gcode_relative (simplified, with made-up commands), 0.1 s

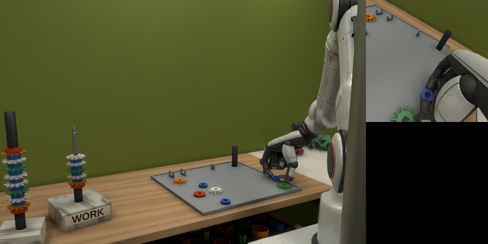R 571 -220 11, -2 21 -98, 99 11 0, 12, tips 24 41 155, 25 86 157, 9 61 98, -14 57 88, -30 57 79. Base. Camera -384 588 448, 89 -42 -19, -43 -90 -1

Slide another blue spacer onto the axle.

G91 G1 X-0.6 Y-0.5 Z8.5 A0.0 B0.0 C0.0 S0.0
M100 (middle) 0.0 0.4 -2.2
M100 (ring) 0.1 1.0 -1.5
M100 (little) -0.9 0.8 -1.5
